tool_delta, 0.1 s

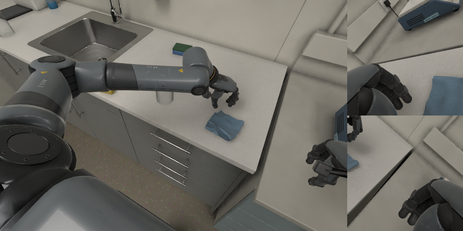R 333 415 160, 0 100 0, 47 0 88, 36, tips 17 20 123, 26 73 125, 6 73 124, -13 41 67. L 182 498 448, 7 100 2, -97 8 -23, 36, tips 16 -20 124, 26 -72 125, 6 -73 125, -13 -40 66. Camera 555, 0 79 62, 100 0 0

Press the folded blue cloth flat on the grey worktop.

R500500500500500500501t500500500i500500500m500500500r500500500 L498495501503500518500t500500500i500500500m500500500r500500500
